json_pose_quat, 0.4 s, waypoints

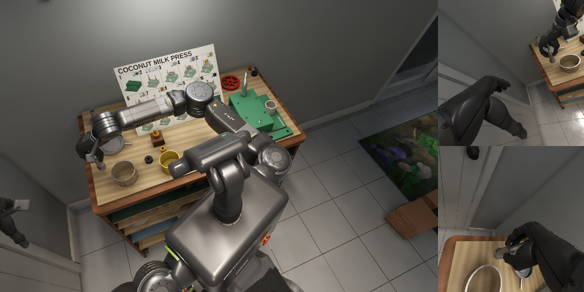R 525 119 154, 0 0 -100, 83 55 0, 14, tips 15 32 124, 24 61 125, 6 61 125, -10 41 57, -21 41 52. L 372 369 320, 0 0 -100, -98 18 0, 96, tips 15 12 123, 21 -106 124, 4 -106 125, -13 -107 122, -28 -104 102. Base. Camera -125 184 977, 37 -41 -83, -73 -68 1
{"right": {"position": [0.525, 0.119, 0.154], "rotation": [0.003, 0.473, 0.881, -0.001], "gripper": 0.014, "thumb": [0.015, 0.032, 0.124], "index": [0.024, 0.061, 0.125], "middle": [0.006, 0.061, 0.125], "ring": [-0.010, 0.041, 0.057], "little": [-0.021, 0.041, 0.052]}, "left": {"position": [0.372, 0.369, 0.320], "rotation": [0.000, 0.641, -0.767, -0.002], "gripper": 0.096, "thumb": [0.015, 0.012, 0.123], "index": [0.021, -0.106, 0.124], "middle": [0.004, -0.106, 0.125], "ring": [-0.013, -0.107, 0.122], "little": [-0.028, -0.104, 0.102]}, "base": [0.000, 0.000, 0.000]}

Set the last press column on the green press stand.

{"right": {"position": [0.510, 0.093, 0.167], "rotation": [-0.001, 0.262, 0.965, -0.002], "gripper": 0.000, "thumb": [0.017, 0.051, 0.118], "index": [0.022, 0.052, 0.122], "middle": [0.006, 0.051, 0.121], "little": [-0.021, 0.042, 0.051]}}
